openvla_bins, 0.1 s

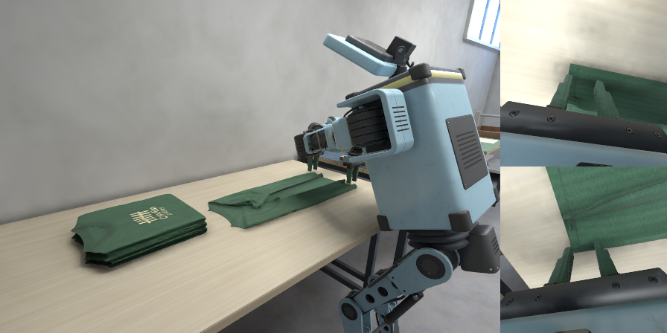R 336 9 1520, -2 96 29, -78 17 -60, 36. L 483 63 1342, -2 96 29, -78 17 -60, 37. Base. Camera 484, 2 -96 -29

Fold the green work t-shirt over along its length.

128 130 129 128 128 128 83 129 130 129 128 128 128 85 128 128 128
